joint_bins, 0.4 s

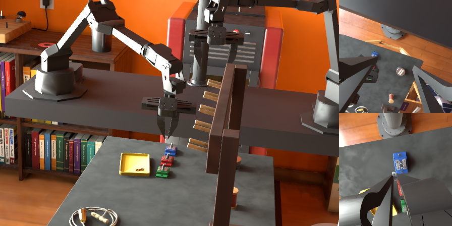R joints 54 45 58 0 79 48, 375 -29 859, -2 -2 -100, -10 99 -2, 7. L joints 59 20 66 3 97 63, 279 79 1043, -6 1 -100, -7 100 1, 66. Camera 1833 169 1489, -93 -12 -36, -16 99 7

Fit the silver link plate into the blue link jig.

136 132 129 127 122 154 15 128 128 128 128 128 128 255
